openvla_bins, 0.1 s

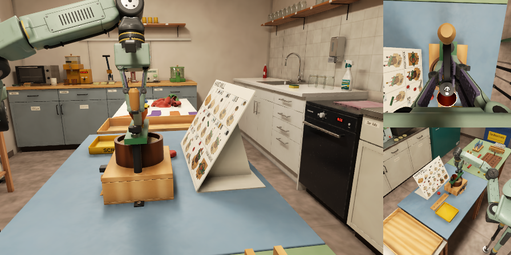R -139 -56 653, 6 100 0, -99 6 -15, 15. Base. Camera 337, -1 -97 -25

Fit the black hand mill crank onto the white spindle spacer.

128 128 128 128 128 128 60 128 128 128
